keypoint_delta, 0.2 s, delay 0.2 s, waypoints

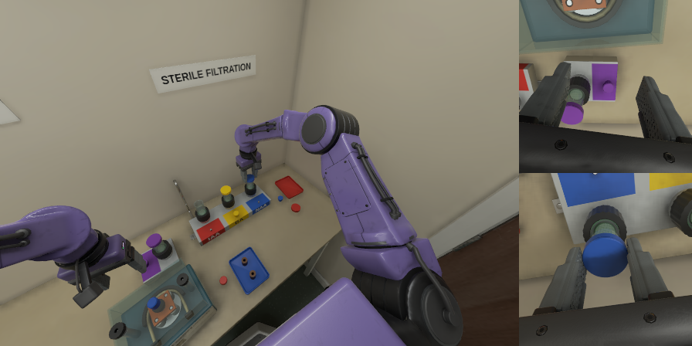R -44 543 549, 0 100 0, -81 0 -59, 43. L -327 464 136, 0 100 0, -89 0 -45, 68. Base. Camera 694, 0 69 73, 100 0 0

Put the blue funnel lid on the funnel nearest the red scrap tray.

R500500500511500508489500492 L499500500501500500501500499 B500500500
